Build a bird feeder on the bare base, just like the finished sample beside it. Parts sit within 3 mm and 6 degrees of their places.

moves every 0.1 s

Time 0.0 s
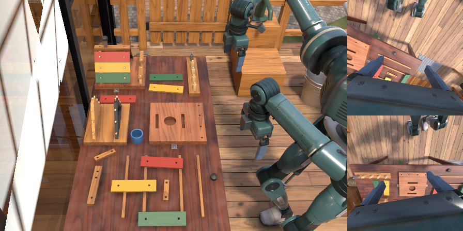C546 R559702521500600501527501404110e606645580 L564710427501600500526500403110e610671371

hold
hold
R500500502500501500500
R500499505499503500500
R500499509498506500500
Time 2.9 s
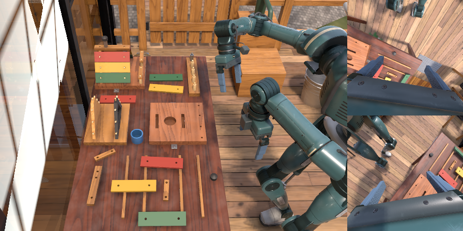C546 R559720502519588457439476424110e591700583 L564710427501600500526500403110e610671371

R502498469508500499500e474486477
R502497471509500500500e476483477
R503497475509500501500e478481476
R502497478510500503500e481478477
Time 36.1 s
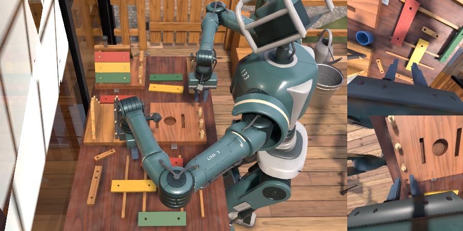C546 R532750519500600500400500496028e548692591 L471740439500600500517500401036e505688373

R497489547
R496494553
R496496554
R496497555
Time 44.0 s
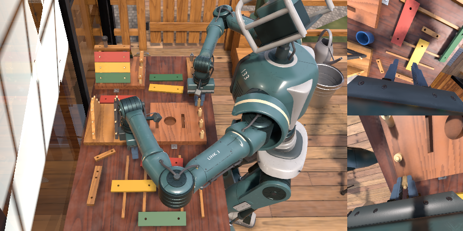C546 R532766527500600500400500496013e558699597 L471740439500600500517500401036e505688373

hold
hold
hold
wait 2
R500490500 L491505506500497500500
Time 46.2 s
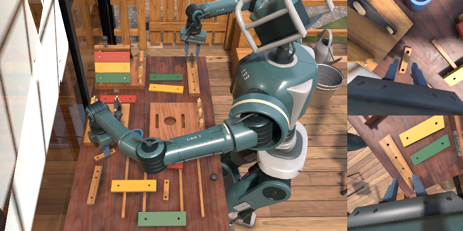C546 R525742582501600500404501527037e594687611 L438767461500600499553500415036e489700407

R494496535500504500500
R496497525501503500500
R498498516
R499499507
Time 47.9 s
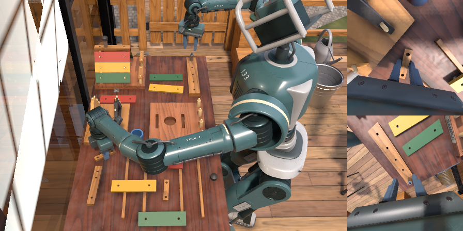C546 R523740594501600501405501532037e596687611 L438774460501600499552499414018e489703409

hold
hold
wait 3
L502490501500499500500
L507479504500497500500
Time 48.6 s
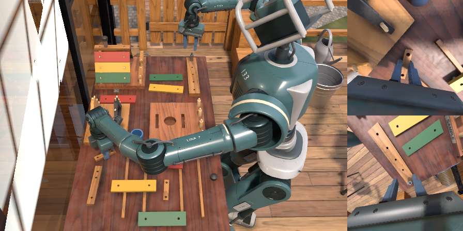C546 R523740594501600501405501532037e596687611 L438772460501600499553499415017e489702408

L519473513500492500500
L531474520500489500500
L538476524500487500500e500487494
L541479525500487499500
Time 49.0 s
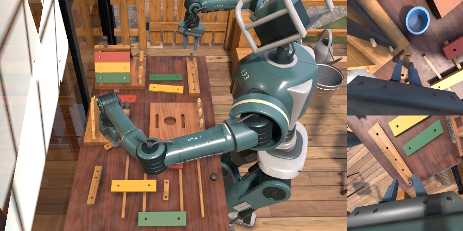C546 R523740594501600501405501532037e596687611 L450761468500600500564500424017e489697405

L541481526500486499500
L541483526500486500500
L542484527501487500500
L543486527501487499500
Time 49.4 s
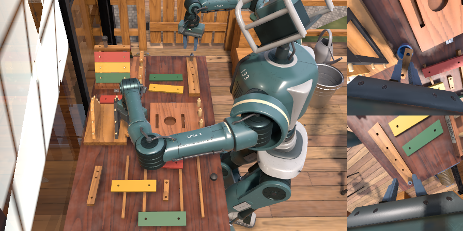C546 R523740594501600501405501532037e596687611 L468753479500600500578500438017e488695407

L543487527500486499500
L543488527500486500500
L543489528500487500500
L543491527500487499500
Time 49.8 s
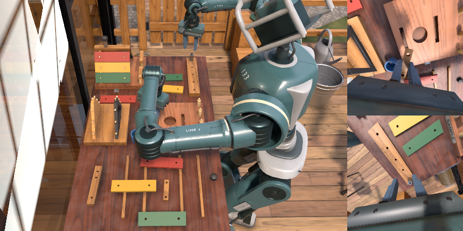C546 R523740594501600501405501532037e596687611 L487748491500600500589500455017e486694417

L544492527500486499500
L544494528500486500500
L544495528500486500500
L544497528501486500500
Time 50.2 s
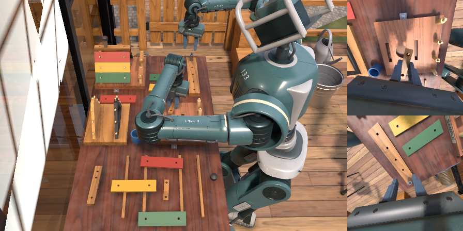C546 R523740594501600501405501532037e596687611 L506745503500600499597500474017e486693431

L545498528501486500500
L544501527500487499500
L541504526500488499500
L536508523500488500500
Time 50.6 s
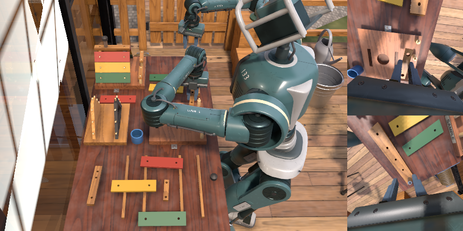C546 R523740594501600501405501532037e596687611 L524746515500600500600500493017e490694449

L525514516501491500500
L514519508501494500500
L505518503
L501514501
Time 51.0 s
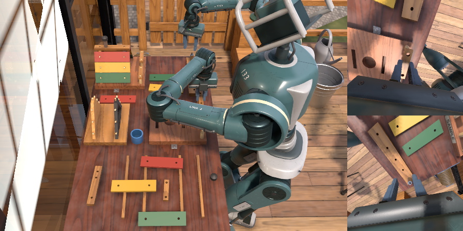C546 R523740594501600501405501532037e596687611 L532752519500600500600500503017e493698456

L500508500
L500503500
hold
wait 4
L499500500
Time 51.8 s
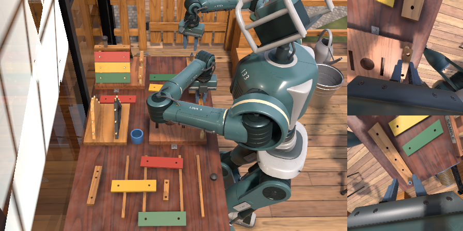C546 R523740594501600501405501532037e596687611 L532755520500600500600500503017e493699456

L498501500
L498503500
L500505500
L500505500
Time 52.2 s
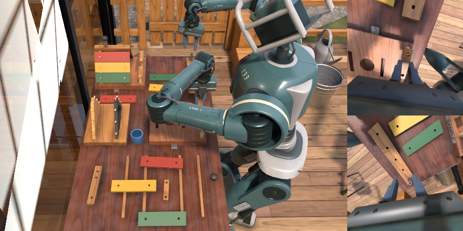C546 R523740594501600501405501532037e596687611 L531756520500600500600500503017e493700455

L500505500
L500506499
L500506499
L500506500
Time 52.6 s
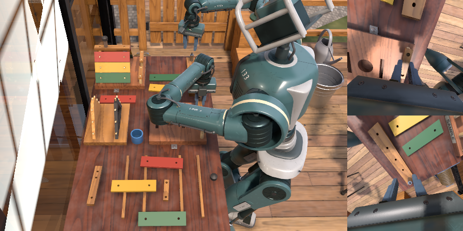C546 R523740594501600501405501532037e596687611 L531758519500600500600500503017e493701455

L500506500
hold
L500501500
hold
hold
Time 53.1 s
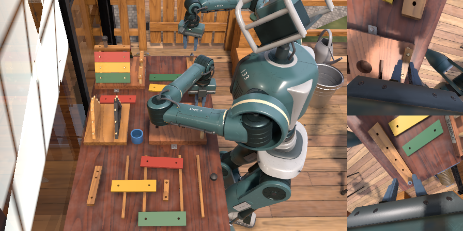C546 R523740594501600501405501532037e596687611 L531760519500600500600500503017e493702455

L500500500500500500510
L500500500500500500509
hold
hold
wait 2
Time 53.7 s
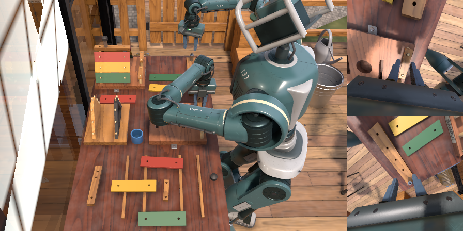C546 R523740594501600501405501532037e596687611 L531760519500600500600500503026e493702455

L500491500
L499481498
L496478488
L491481475500500500509
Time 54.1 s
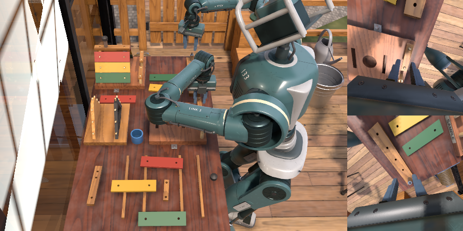C546 R523740594501600500405501532037e596687611 L530752516500600500600500503026e492699453

L487489463
L484496455500501500500
L483501451
L483503451499501499500
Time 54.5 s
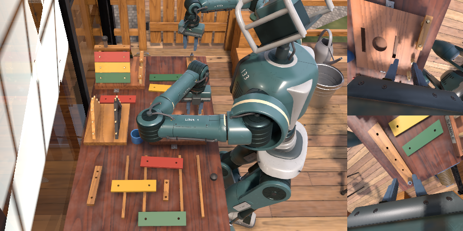C546 R523740594501600500405501532037e596687611 L524750499500600501600500502035e487697434

L484504451
L484505451499501500500
L484506451e508495444
L483506451499501500500
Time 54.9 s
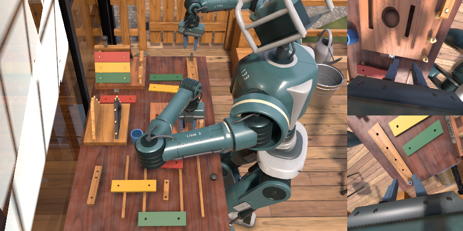C546 R523740594501600500405501532037e596687611 L517753475500600500600500500035e488696409

L483505452
L484506452499501500500
L484506451499502500500
L483506451
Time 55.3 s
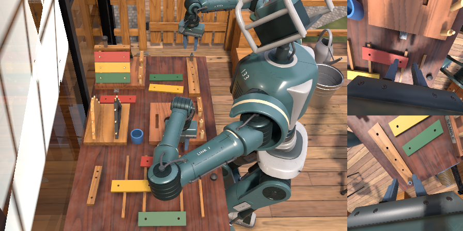C546 R523740594501600500405501532037e596687611 L510755454501600500600499498035e498695383

L483507450
L484508451499501500500
L483510452
L484512454
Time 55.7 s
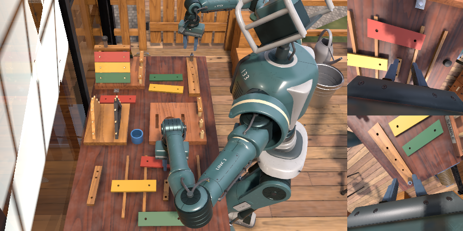C546 R523740594501600500405501532037e596687611 L502759433501600499600499497035e516693363

L486515460
L490516470
L493516483
L498513494500501500500
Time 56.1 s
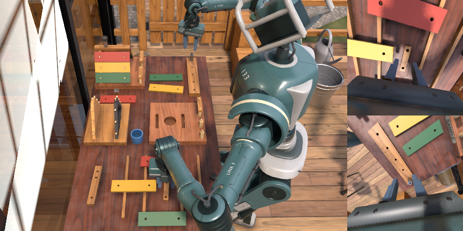C546 R523740594501600501405501532037e596687611 L499766422501600499600499497035e527691356

L500508500
hold
L500500500
hold
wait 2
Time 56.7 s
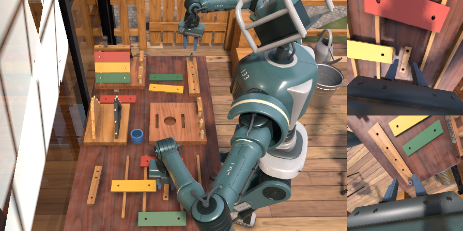C546 R523740594501600501405501532037e596687611 L499767422501600499600499496035e527692356

L500508500
L500515500500499501500
L500515500
L500511500
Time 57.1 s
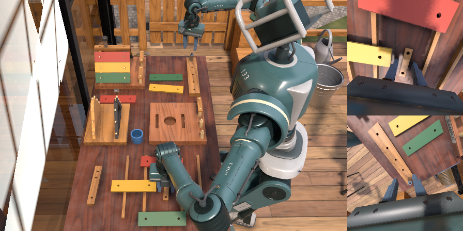C546 R523740594501600501405501532037e596687611 L499772422500600499600500497035e526693357

L500506500
hold
hold
L501500500500500500475
hold
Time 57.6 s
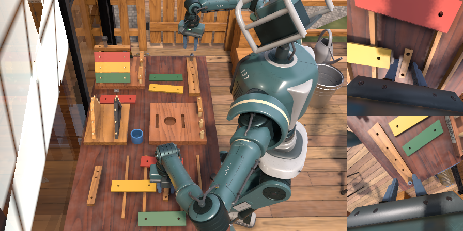C546 R523740594501600501405501532037e596687611 L499773422500600499600500497030e525693357

L500500500
hold
hold
hold
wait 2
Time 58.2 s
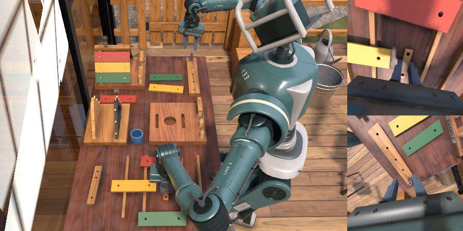C546 R523740594501600501405501532037e596687611 L499773422500600499600500497017e525693357

L500490503
L501479508
L502474522e484496509
L503474537e469499520
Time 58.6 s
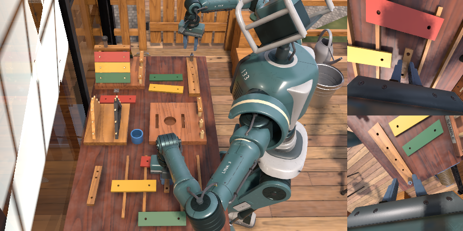C546 R523740594501600501405501532037e596687611 L499766426500600500600500498017e523692359

L503477546500499499500
L505481549500499499500
L507483549500499500500
L511484549
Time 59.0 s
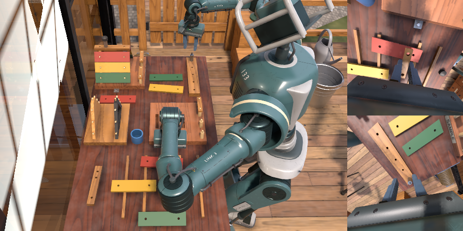C546 R523740594501600501405501532037e596687611 L502756450500600499600500499017e505693373

L516485549500499500500
L520485546
L526486544501499500500
L531487541e479497553
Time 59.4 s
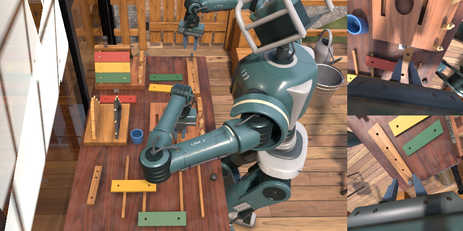C546 R523740594501600501405501532037e596687611 L512750469500600499600500500017e492694395

L535488537500499499500e483496554
L537489534e488497556
L538494533500499500500e491499555
L534500530
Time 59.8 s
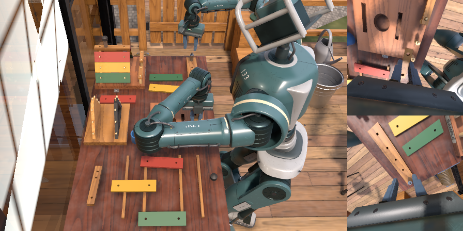C546 R523740594501600501405501532037e596687611 L527746484500600498600500501017e486693420

L524509521
L513517511
L505518504501500499500
L501515500
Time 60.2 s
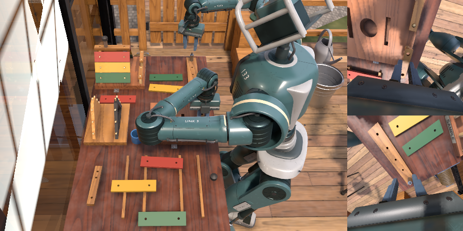C546 R523740594501600501405501532037e596687611 L532753489501600499600499501017e486696430

L500508500
L500503500
hold
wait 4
L500500499
